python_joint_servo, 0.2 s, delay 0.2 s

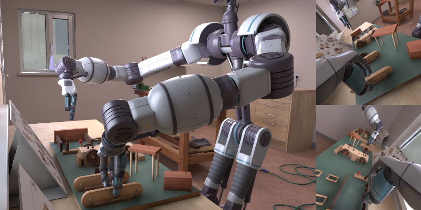R joints 69 43 -51 75 96 -78 -59, 761 -260 179, -1 2 -100, 17 98 2, 41, tips 22 16 153, 22 100 155, 9 54 93. L joints 80 46 -83 61 119 -69 -86, 755 330 68, -1 0 -100, 0 100 0, 30, tips 22 -33 153, 34 -84 154, 9 -83 154. Torso joints 546. Base. Camera 1010 1079 437, -46 -87 -15, -89 46 3
right.servo_j([1.210, 0.753, -0.895, 1.311, 1.677, -1.355, -1.028])
right.gripper.move(0.041)
right.move_thumb(0.022, 0.016, 0.153)
right.move_index(0.022, 0.100, 0.155)
right.move_middle(0.009, 0.054, 0.093)
left.servo_j([1.404, 0.794, -1.453, 1.068, 2.079, -1.203, -1.500])
left.gripper.move(0.030)
left.move_thumb(0.022, -0.033, 0.153)
left.move_index(0.034, -0.084, 0.154)
left.move_middle(0.009, -0.083, 0.154)
torso.move(0.546)
base.move(0.000, 0.000, 0.000)

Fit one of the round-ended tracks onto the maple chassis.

right.move_middle(0.009, 0.055, 0.092)
left.servo_j([1.403, 0.793, -1.453, 1.065, 2.079, -1.204, -1.502])
left.gripper.move(0.017)
left.move_thumb(0.022, -0.042, 0.153)
left.move_index(0.034, -0.075, 0.154)
left.move_middle(0.009, -0.075, 0.154)
